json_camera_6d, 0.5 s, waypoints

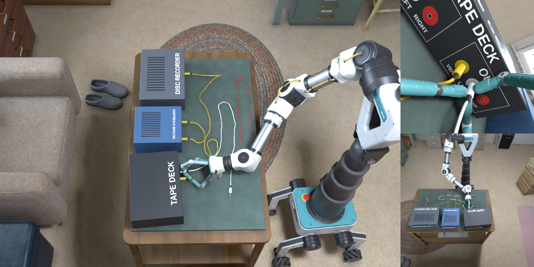R -93 166 1922, -95 20 23, -21 -98 0, 7, tips 0 -7 165, 13 8 166, -7 3 166. Base. Camera 1785, 2 -50 -86
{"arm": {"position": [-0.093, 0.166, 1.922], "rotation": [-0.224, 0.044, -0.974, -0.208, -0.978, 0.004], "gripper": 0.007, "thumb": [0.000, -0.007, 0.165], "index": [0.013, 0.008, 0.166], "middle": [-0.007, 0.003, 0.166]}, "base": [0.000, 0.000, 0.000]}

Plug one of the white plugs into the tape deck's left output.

{"arm": {"position": [-0.099, 0.168, 1.921], "rotation": [-0.171, 0.068, -0.983, -0.286, -0.958, -0.017], "gripper": 0.000, "thumb": [0.000, 0.001, 0.161], "index": [0.001, 0.000, 0.160], "middle": [0.005, -0.002, 0.160]}, "base": [0.000, 0.000, 0.000]}
